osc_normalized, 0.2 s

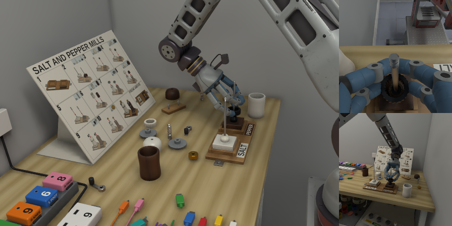R 604 -316 936, -73 0 -68, -1 100 0, 0, tips 19 -8 142, 18 4 141, -18 23 147, -18 -26 147. Base. Camera 435 616 1376, 34 -83 -44, -93 -36 -6

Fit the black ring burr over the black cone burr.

[0.000, 0.000, 0.000, 0.000, 0.000, 0.000, 0.87, 0.000, -0.070, 0.030, 0.000, 0.091, 0.039, 0.000, 0.093, 0.042, 0.000, -0.096, 0.040, 0.000, 0.000, 0.000]
